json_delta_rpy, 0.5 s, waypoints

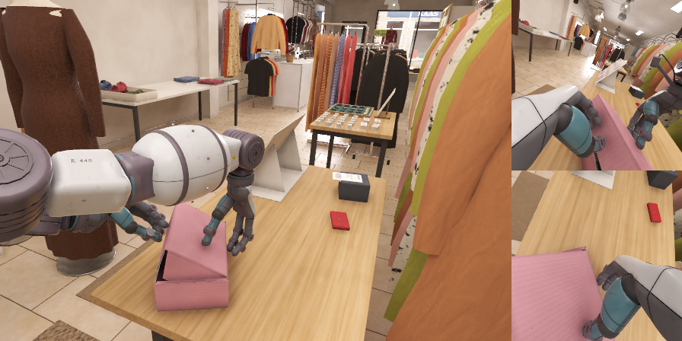R 798 -112 100, -56 -23 -79, 74 30 -61, 83, tips 21 7 153, 29 111 154, 6 109 155. L 653 -54 136, 75 -30 -58, -38 -93 0, 24, tips 21 -36 153, 30 -80 154, 6 -80 155. Base. Camera 586 -757 581, 39 84 -38, 91 -41 4

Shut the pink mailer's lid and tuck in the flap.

{"right": {"position": {"x": -3.7, "y": -6.8, "z": -2.4}, "rotation": {"roll": 0.8, "pitch": -1.8, "yaw": -1.9}, "thumb": {"thumb_x": -0.1, "thumb_y": -0.3, "thumb_z": 0.6}, "index": {"index_x": 1.0, "index_y": -2.5, "index_z": 1.1}, "middle": {"middle_x": 0.0, "middle_y": -0.2, "middle_z": 0.2}}, "left": {"position": {"x": 8.5, "y": -2.5, "z": -14.4}, "rotation": {"roll": 0.0, "pitch": 0.0, "yaw": -1.5}, "grip": 0.21, "thumb": {"thumb_x": 0.7, "thumb_y": -0.2, "thumb_z": 0.0}, "index": {"index_x": 0.0, "index_y": -2.0, "index_z": 0.3}, "middle": {"middle_x": -0.1, "middle_y": 0.0, "middle_z": 0.0}}, "base": {"forward": -0.1, "left": 0.1, "turn_left": 0.0}}
